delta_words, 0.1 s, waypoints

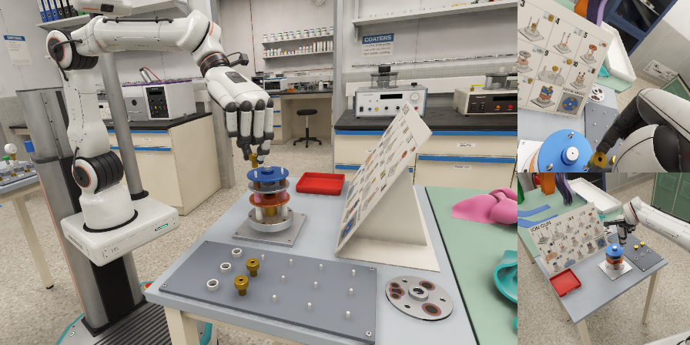R -24 176 640, 0 100 0, 66 0 -75, 7, tips 22 46 176, 22 85 178, 10 64 89, -15 60 80, -31 60 73. Base. Camera 373, -2 33 94, 100 7 0

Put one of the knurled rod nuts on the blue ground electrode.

R down 5 tipaway 0 close 7t501509498i501491497m500500500r500500500l501500500 B501500500
